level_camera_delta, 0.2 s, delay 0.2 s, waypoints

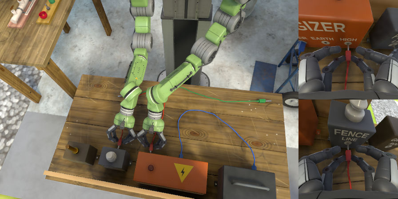R -253 976 254, -32 65 -69, -95 -26 19, 32, tips 18 -24 131, 18 24 131, -18 14 147, -18 -13 147. L -105 976 227, -18 69 -70, -98 -5 20, 31, tips 18 24 131, 18 -24 130, -18 -13 148, -18 14 148. Base. Camera 1041, -10 90 43, 99 12 0

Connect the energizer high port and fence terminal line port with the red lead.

R500500494500500500501t500500500i500500500m500486495r500514495 L500500496501498500501t500499500i500500500m500512496r500486495 B501500499
